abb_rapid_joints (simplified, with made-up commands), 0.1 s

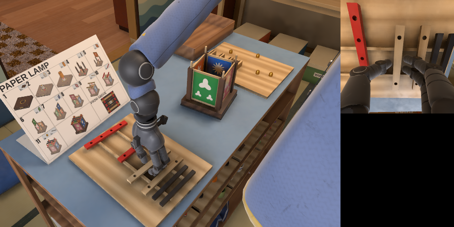R joints 80 6 -118 104 -64 -16 -4, 541 115 41, 0 0 -100, -98 -19 0, 28, tips 0 -26 176, 15 24 178, -15 25 178. Torso joints 915. Base. Camera 29 404 797, 60 -43 -68, -58 -81 0
MoveAbsJ [80.1,5.9,-117.7,103.7,-64.1,-16.3,-4.5], v10, fine, tool0;
g_MoveTo 27.7;
Set_thumb [0.0,-25.7,176.4];
Set_index [15.2,24.5,178.5];
Set_middle [-15.2,24.5,178.2];
Set_torso [914.7];
Set_base [0.0,0.0,0.0];

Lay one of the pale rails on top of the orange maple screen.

MoveAbsJ [80.0,6.0,-117.8,103.7,-63.9,-16.5,-4.6], v30, fine, tool0;
Set_thumb [0.0,-25.8,176.4];
Set_index [15.2,24.6,178.4];
Set_middle [-15.2,24.2,178.2];
